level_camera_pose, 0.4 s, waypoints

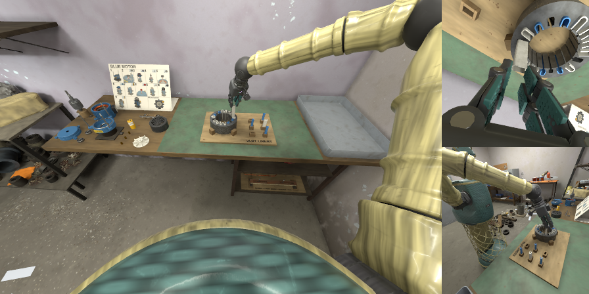R 71 439 752, -13 90 41, -96 0 -28, 21. Base. Camera 618, 0 74 68, 100 0 0
R518610438487590541404500472021 B500500500

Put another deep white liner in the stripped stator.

R518619438487590541404499472017
